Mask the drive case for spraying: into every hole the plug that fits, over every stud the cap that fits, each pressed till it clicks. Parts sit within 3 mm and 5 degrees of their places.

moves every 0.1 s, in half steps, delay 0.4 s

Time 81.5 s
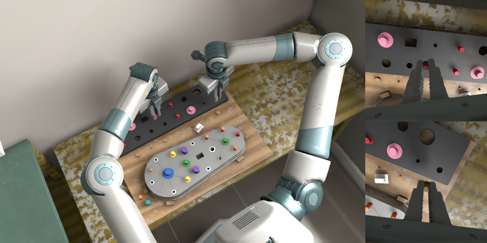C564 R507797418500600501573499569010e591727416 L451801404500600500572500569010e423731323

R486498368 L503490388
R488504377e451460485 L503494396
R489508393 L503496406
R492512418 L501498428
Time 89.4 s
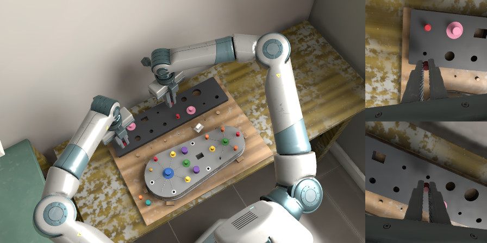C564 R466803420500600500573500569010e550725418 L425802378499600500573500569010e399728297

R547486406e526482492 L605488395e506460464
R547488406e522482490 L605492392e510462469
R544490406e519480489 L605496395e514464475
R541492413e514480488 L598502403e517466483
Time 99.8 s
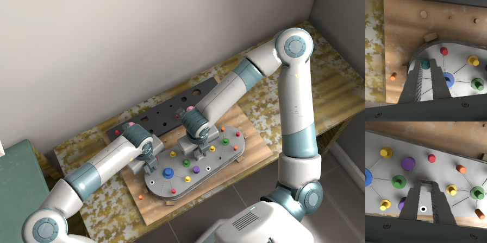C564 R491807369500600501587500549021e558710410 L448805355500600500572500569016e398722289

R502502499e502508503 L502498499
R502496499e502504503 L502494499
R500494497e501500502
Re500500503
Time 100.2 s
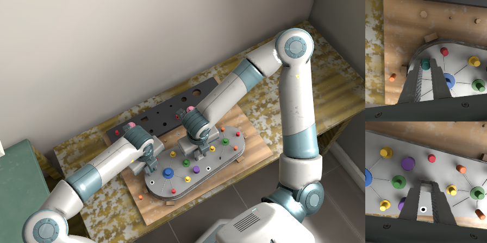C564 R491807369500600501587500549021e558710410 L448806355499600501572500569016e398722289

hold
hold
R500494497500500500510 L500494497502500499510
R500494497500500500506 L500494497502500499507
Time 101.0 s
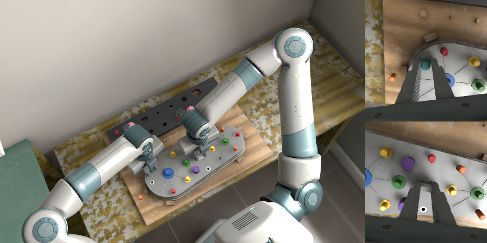C564 R491807369500600500587500549031e559710410 L448805355500600500572500569025e398722289

R495446511500498500500 L489450512e512480496
R484440533500492500500 L468448534e511490505
R469452563500488500500 L444464563e508510521
R455468590500486500500 L424480587e506526537
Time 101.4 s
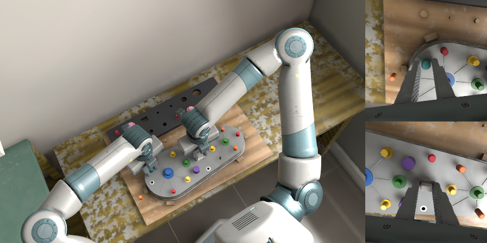C564 R491806369500600500587500549027e560709409 L448805356500600500572500569023e398721288

R448486607500484500500 L413494599e508534550
R445498614500484500500 L407500604
R446508615502484499500e475542527 L407508604
R446516615503484500500e469544526 L407514604
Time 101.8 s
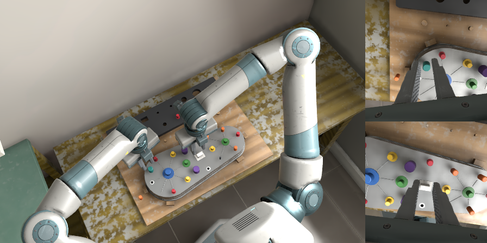C564 R488797375500600500585500552027e563711410 L443797362501600500572499569023e399721290

R449524609503484500500e467546526 L410522599
R454532595503484500500e466544524 L418530589
R464536574503486500500 L436534569
R475538549503488500500 L455534548
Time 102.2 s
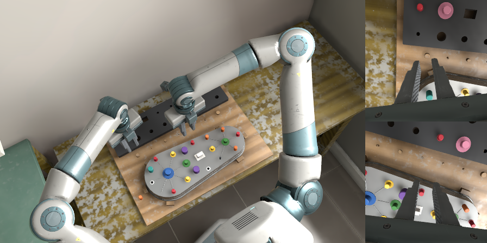C564 R479797393500600499580500560027e560717415 L428797379501600499572499569023e402728300

R487528526 L474528525
R494516509501496502500 L488516511
hold
R499500498 L499500498501500502500
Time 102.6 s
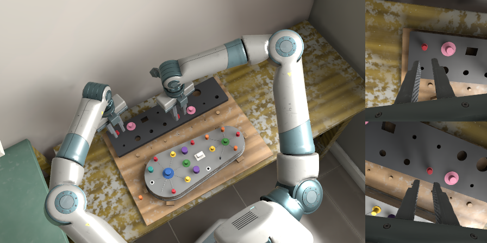C564 R472802409501600499575500567027e555723418 L415802394501600499572499569023e405736310

hold
hold
R500516497500500500495 L500516497
R502534499 L500534497
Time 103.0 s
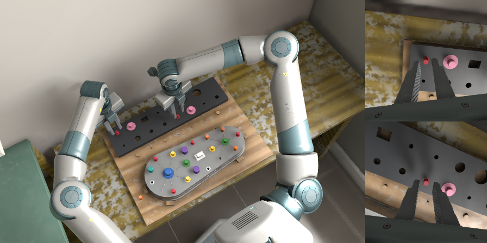C564 R471805411500600500573500569027e555725419 L413805396501600500572500569023e406737311

R502544499 L500544497
R500540500 L499540498
R500524497 L500524497
R500510497
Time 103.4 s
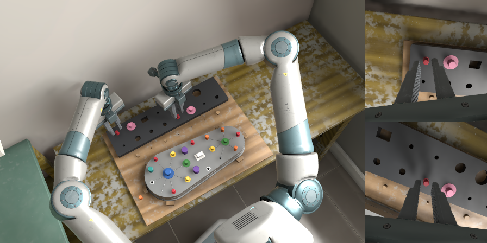C564 R471807411500600500573500569022e554726419 L413807396500600500572500569023e405738311

hold
hold
R500498497500500500478 L500500497500500500477
hold
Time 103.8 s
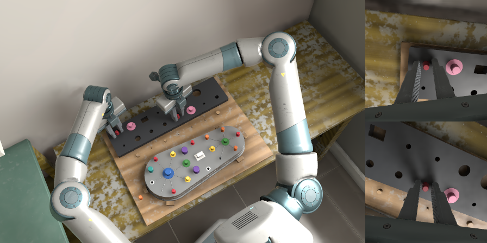C564 R471813412500600500573500569022e554728420 L413813396500600500572500569023e404741311

hold
hold
R499494498 L500494497
R499474498 L500476497
R501452494 L502452496
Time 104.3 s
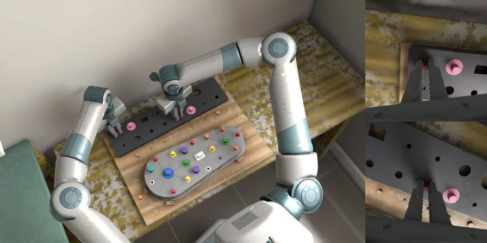C564 R471813411500600500573500569010e554728420 L413813396500600500572500569010e404741311

R511432478503496500500e511476488 L513428481
R522426455502494499500 L527418459e499448471
R536432426502494499500 L545424432e489438449
R547442404500494500500 L562434411
R555456386499494498500 L572450394
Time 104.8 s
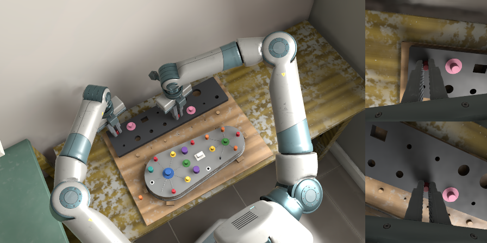C564 R471809411500600500573500569010e555725419 L413809396500600500572500569010e405738310

R560466380499492498500e528464481 L579460386
R561476377499492498500e523468481 L581472382
R562486376e518470480 L583482381
R562492376497494500500e511468478 L583492381
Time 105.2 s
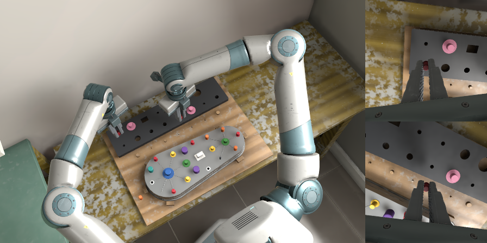C564 R477798400500600501570500571010e560718415 L420797385499600501572500569010e402727300

R562498376497494500500e506466477 L581498382
R558504384497492500500e497468478 L574508390
R553510397499492498500e490472478 L566518403
R538514422e484482484 L550524429
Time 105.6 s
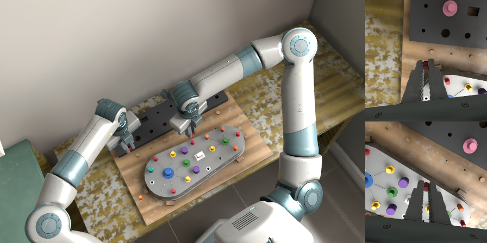C564 R486794380500600501567499574010e564712411 L434792367499600501572500569010e399720288

R526516446499496498500e484490491 L535526452
R514512468e487498499 L519518475
R507506485497498500500e494500502
Re500502503
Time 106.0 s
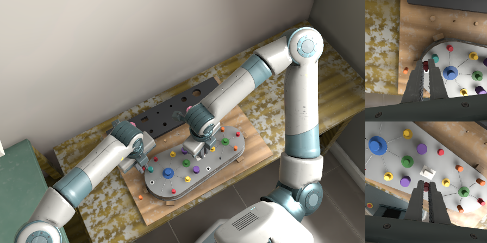C564 R496795362500600501564499577010e563707407 L445794350499600501572500569010e397716280

hold
R500498497
hold
R500508497 L502508499
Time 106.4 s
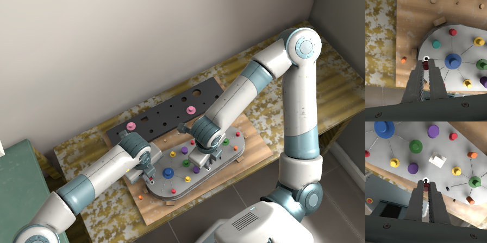C564 R498797357500600500563500578010e562706407 L449797345500600500572500569010e397716279

R500526497 L502526499
R502538499 L502538499
R502538499 L500540500
R502530499e484516511 L500532497e496512508
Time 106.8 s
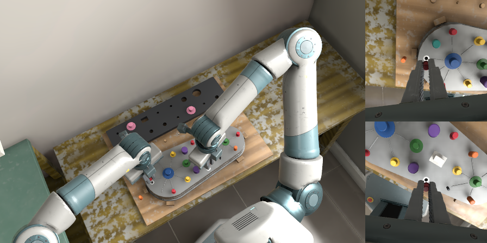C564 R498797357500600500563500578010e562706407 L449797345500600500572500569010e397716280

R500522497 L500524497
R500522497 L500522497
R500528497 L502526499
R500536500e479522515 L500534497
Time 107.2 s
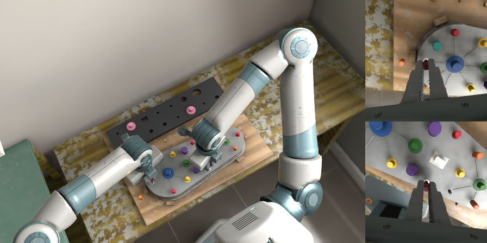C564 R498803357500600500563500578010e559707408 L449803345500600500572500569010e395719281

R500538500e476532522 L502538499
R499540498e476536522 L500540497
Re479532519 L500540500
R499530498 L499530498
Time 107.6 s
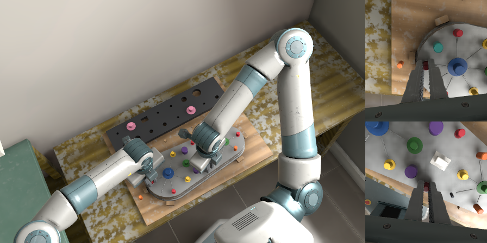C564 R498807357500600500563500578011e557709409 L449807345500600500572500569010e395720282

R499516498 L499516498
R500504497 L499506498
R500498497 L500498497
R500494497 L502496499
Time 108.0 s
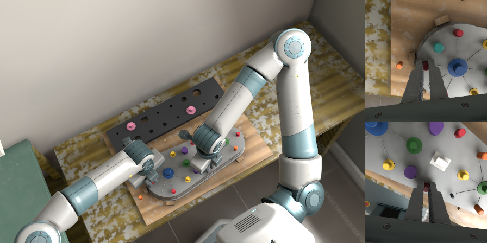C564 R498807357500600501563499578011e556711411 L449807345500600501572499569011e395721283

hold
hold
hold
hold
